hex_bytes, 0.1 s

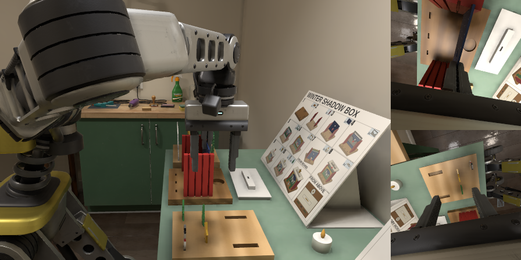R 40 220 510, 0 100 0, -100 0 -7, 60. L 38 266 756, 0 100 0, 100 0 7, 2. Base. Camera 409, 1 29 96, 100 -2 0

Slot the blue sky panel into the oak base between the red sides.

80080080080080080074A8007FF833800800800FFE800800800
